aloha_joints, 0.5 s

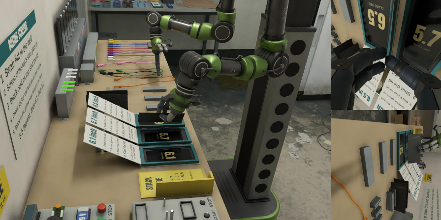R joints 24 -8 106 21 -109 -115, 368 -190 906, -9 89 -45, -5 45 89, 126, tips 0 -86 139, 12 84 140, -12 85 140. L joints 21 -15 118 1 -84 -101, 427 259 891, 35 -55 -76, 5 82 -57, 0, tips 0 6 145, 12 -7 146, -12 -7 146. Torso joints 692. Base. Camera 590 1213 1463, -15 -85 -50, -99 15 5
[0.373, -0.258, 2.053, 0.010, -1.466, -1.766, 0.00, 0.000, 0.006, 0.145, 0.012, -0.007, 0.146, -0.012, -0.007, 0.146, 0.420, -0.133, 1.853, 0.370, -1.903, -2.000, 1.00, 0.000, -0.086, 0.139, 0.012, 0.084, 0.140, -0.012, 0.085, 0.140, 0.692, 0.000, 0.000, 0.000]

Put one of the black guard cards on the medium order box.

[0.846, 0.009, 1.710, 0.318, -1.583, -2.178, 0.00, 0.000, -0.002, 0.141, 0.012, 0.000, 0.144, -0.012, -0.002, 0.144, 0.421, -0.134, 1.854, 0.371, -1.903, -2.001, 1.00, 0.000, -0.085, 0.139, 0.012, 0.085, 0.140, -0.012, 0.085, 0.140, 0.692, 0.000, 0.000, 0.000]
